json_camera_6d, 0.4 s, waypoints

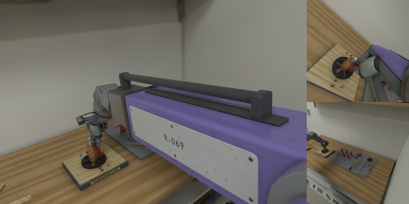R -198 145 775, 6 93 37, -62 -26 74, 0, tips 15 42 122, 16 60 122, 7 33 71, -8 29 64, -17 31 56. Base. Camera 498, -7 -93 -37
{"arm": {"position": [-0.198, 0.145, 0.775], "rotation": [-0.784, 0.272, -0.558, -0.618, -0.256, 0.744], "gripper": 0.000, "thumb": [0.015, 0.042, 0.122], "index": [0.016, 0.060, 0.122], "middle": [0.007, 0.033, 0.071], "ring": [-0.008, 0.029, 0.064], "little": [-0.017, 0.031, 0.056]}, "base": [0.000, 0.000, 0.000]}

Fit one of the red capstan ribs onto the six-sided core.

{"arm": {"position": [-0.200, 0.145, 0.776], "rotation": [-0.784, 0.270, -0.559, -0.618, -0.253, 0.744], "gripper": 0.000, "thumb": [0.016, 0.042, 0.122], "index": [0.016, 0.061, 0.122], "middle": [0.007, 0.033, 0.070], "ring": [-0.008, 0.029, 0.065], "little": [-0.017, 0.031, 0.057]}, "base": [0.000, 0.000, 0.000]}
